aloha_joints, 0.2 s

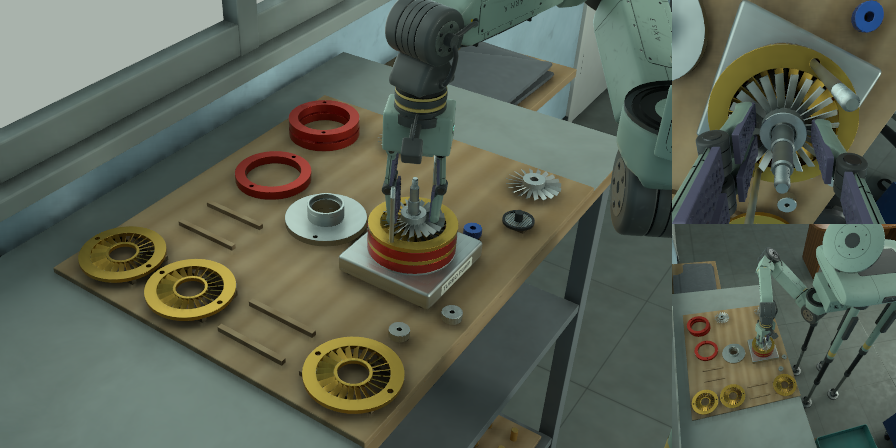R joints 60 110 -69 136 -61 89 -35, 515 76 110, 0 0 -100, -91 -42 0, 41. Torso joints 619. Base. Camera 23 911 780, 48 -65 -59, -81 -59 -1
[1.051, 1.921, -1.196, 2.379, -1.064, 1.558, -0.613, 0.34, 0.619, 0.000, 0.000, 0.000]

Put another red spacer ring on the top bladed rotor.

[1.051, 1.921, -1.196, 2.379, -1.064, 1.558, -0.613, 0.36, 0.619, 0.000, 0.000, 0.000]
